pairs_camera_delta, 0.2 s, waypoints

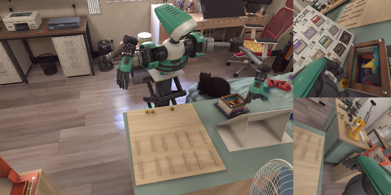R -100 -93 1039, 0 75 66, -27 64 -72, 96, tips 15 -12 123, 21 106 124, 4 106 125, -13 107 122, -28 104 102. L 685 12 1232, 1 75 67, 53 -57 63, 26, tips 15 -26 124, 23 -68 125, 6 -67 125, -10 -42 56, -22 -42 51. Base. Camera 925, 0 -75 -66

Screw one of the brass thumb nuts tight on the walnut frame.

R: position x=+0 y=+0 z=+0 thumb thumb_x=+0 thumb_y=+0 thumb_z=+0 middle middle_x=+0 middle_y=+0 middle_z=+0 | L: position x=-1 y=+0 z=+0 rotation rx=-0.5 ry=-18.4 rz=-16.1 grip=+2 thumb thumb_x=+0 thumb_y=+1 thumb_z=+0 index index_x=+1 index_y=+0 index_z=+0 middle middle_x=+0 middle_y=-2 middle_z=+0 ring ring_x=+0 ring_y=+1 ring_z=+6 little little_x=+1 little_y=+2 little_z=+5 | base forward=+0 left=+0 turn_left=+0.0
